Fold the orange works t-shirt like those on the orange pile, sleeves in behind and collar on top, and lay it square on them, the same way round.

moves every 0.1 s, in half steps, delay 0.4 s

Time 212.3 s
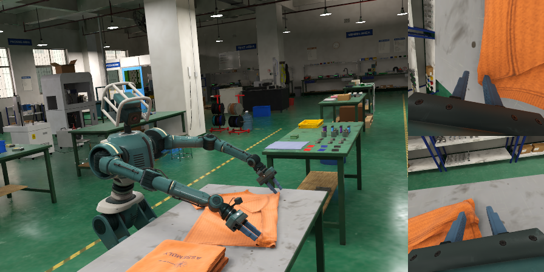C509 R542667609573557463461490408043e433608647 L590669753556578472431563536029e499601806

R469454515505500509500 L496444498504500506500
R457446522505500513500 L491434500505500509500
R445442525506496520500 L483434499508500512500
R431444530507492527500 L469440501508500517514
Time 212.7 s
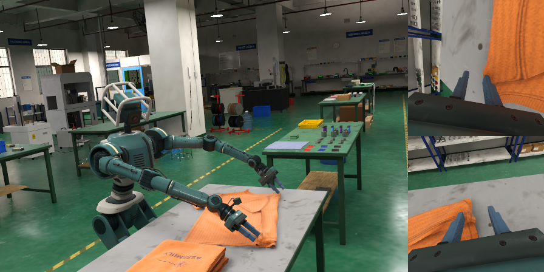C509 R540667608573558463461490408049e432606644 L593667752559575470433567534029e499602805

R421446530508488530500 L446448502509500519500e495450522
R413450531507486532500 L426454508511498520500e490448537
R410454529507486534500 L409462511511498520500e486452546
R411462527507486534500 L400468512511500520500
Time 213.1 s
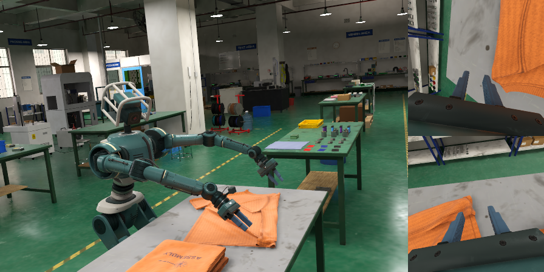C509 R532656612567565465463489408049e424592634 L591654752555579473430561536029e499595807

R413472526508486535500 L397478510510500522500
R418482526507486534500e464472488 L397486508510500522500
R427490526505482528500e469476490 L404494509509500519500
R436498526504476526500 L408500509508500517500
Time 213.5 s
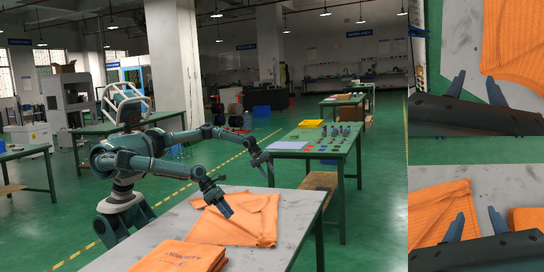C509 R514644617554580473474486405049e412579626 L577644753543588479422548540043e497585814

R439502523504472524500 L409502507508500517500
R444504523503472521500 L409504507508500517500e488490521
R446504522502472521500 L409506507508500517500e489492519
R449506521502472521500 L411506508508500517500e490494517
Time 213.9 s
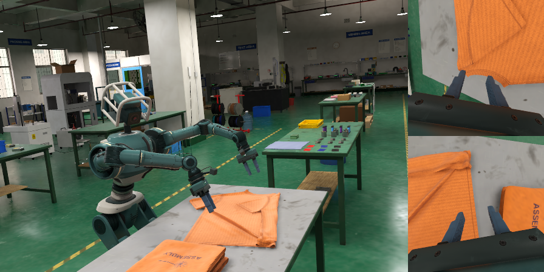C509 R497640622537591481488485402049e404573623 L555641755530594485416534543043e494580822

R456508519502474521500 L416508506506500516500e491498516
R462508516502478519500 L425510505507500514500
R473508512502484514500 L440510506506500511500
R481506509502488510500 L456506504503500508500
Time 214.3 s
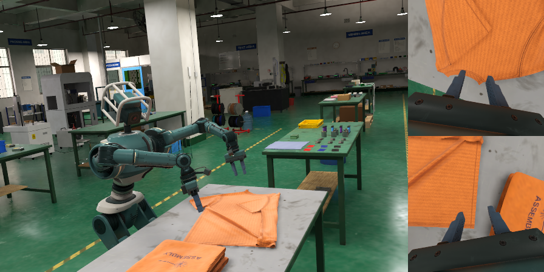C509 R485640627525596489510486402049e398572621 L536641757520598491413522544043e491578828

L477504503
R497502503
hold
hold
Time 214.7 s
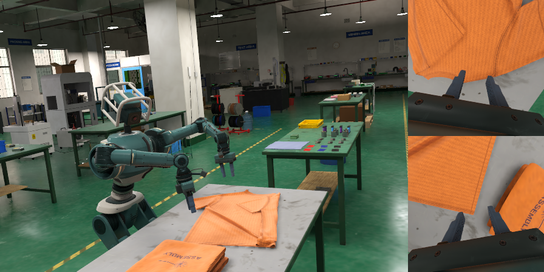C509 R477642630514599493527489404049e396572620 L520643758510599495411511545043e489578831

B499499500
B491495500
B478488500
B465481500
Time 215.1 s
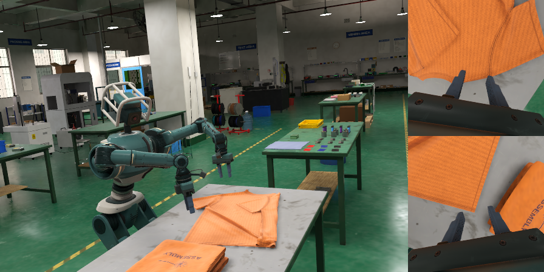C509 R475642631512599494530490405049e396573620 L517644758509600496411510545043e489578831

B459477501
L498498499 B462478501
B473484500
B488493500
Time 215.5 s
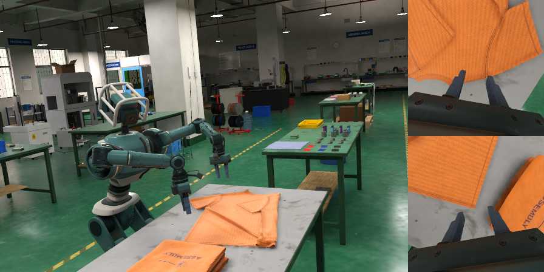C509 R469643631512599494530490405049e391573620 L511644758508600496411509545043e484578831

hold
hold
hold
hold
